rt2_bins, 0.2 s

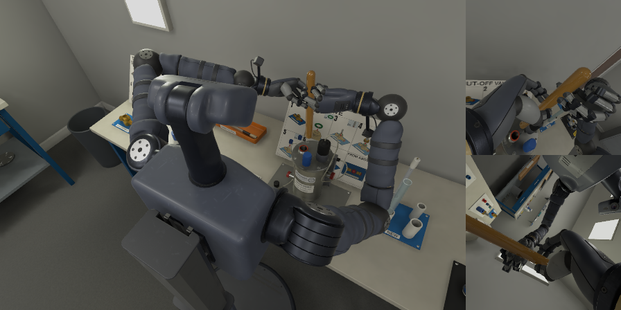R 485 -56 524, 53 84 -2, -84 53 0, 18, tips 15 26 124, 24 58 125, 6 60 125, -10 43 56, -22 42 51. L 498 -49 470, -25 -90 -35, -96 27 0, 19, tips 15 -28 124, 24 -62 125, 6 -62 125, -10 -40 65, -21 -39 58. Base. Camera -184 -274 1034, 51 43 -75, 53 -84 -12

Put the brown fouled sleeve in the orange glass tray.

0 128 128 128 128 128 128 246 126 121 133 129 133 132 128 130 129 128 128 128 128 128 128 128 128 128 128 128 128 246 129 122 125 127 131 126 128 131 126 128 128 127 128 128 128 128 128 128
